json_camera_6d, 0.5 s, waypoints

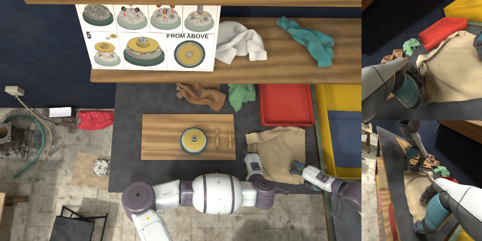R 536 255 1151, -3 23 97, -69 -71 15, 67, tips 20 13 153, 30 98 156, 6 102 155. L 311 208 1175, 0 25 97, 7 96 -25, 38, tips 21 -29 153, 30 -86 154, 5 -87 155. Base. Camera 1209, 0 -26 -97
{"right": {"position": [0.536, 0.255, 1.151], "rotation": [-0.728, 0.662, -0.180, -0.685, -0.713, 0.151], "gripper": 0.067, "thumb": [0.020, 0.013, 0.153], "index": [0.030, 0.098, 0.156], "middle": [0.006, 0.102, 0.155]}, "left": {"position": [0.311, 0.208, 1.175], "rotation": [0.997, -0.073, 0.017, 0.074, 0.965, -0.253], "gripper": 0.038, "thumb": [0.021, -0.029, 0.153], "index": [0.030, -0.086, 0.154], "middle": [0.005, -0.087, 0.155]}, "base": [0.000, 0.000, 0.000]}

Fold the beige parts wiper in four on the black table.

{"right": {"position": [0.536, 0.257, 1.159], "rotation": [-0.728, 0.661, -0.181, -0.685, -0.713, 0.152], "gripper": 0.071, "thumb": [0.021, 0.012, 0.153], "index": [0.030, 0.104, 0.154], "middle": [0.006, 0.104, 0.155]}, "left": {"position": [0.310, 0.208, 1.176], "rotation": [0.997, -0.073, 0.017, 0.075, 0.965, -0.253], "gripper": 0.037, "thumb": [0.021, -0.029, 0.153], "index": [0.030, -0.086, 0.155], "middle": [0.005, -0.087, 0.154]}, "base": [0.000, 0.000, 0.000]}
